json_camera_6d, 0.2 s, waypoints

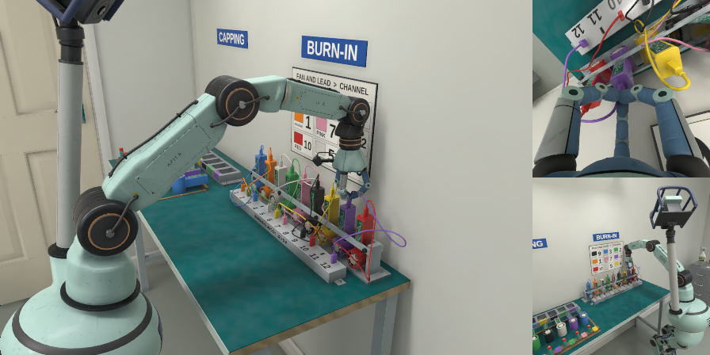R 234 60 1207, 4 94 33, 52 -30 80, 0, tips 0 -10 132, 3 2 132, -9 7 133. Base. Camera 683, -1 -93 -37
{"arm": {"position": [0.234, 0.060, 1.207], "rotation": [-0.856, -0.141, 0.498, 0.516, -0.300, 0.803], "gripper": 0.000, "thumb": [0.000, -0.010, 0.132], "index": [0.003, 0.002, 0.132], "middle": [-0.009, 0.007, 0.133]}, "base": [0.000, 0.000, 0.000]}

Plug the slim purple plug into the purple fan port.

{"arm": {"position": [0.233, 0.066, 1.211], "rotation": [-0.857, -0.144, 0.496, 0.515, -0.296, 0.804], "gripper": 0.008, "thumb": [0.000, 0.007, 0.121], "index": [-0.015, -0.009, 0.113], "middle": [0.012, -0.006, 0.114]}, "base": [0.000, 0.000, 0.000]}
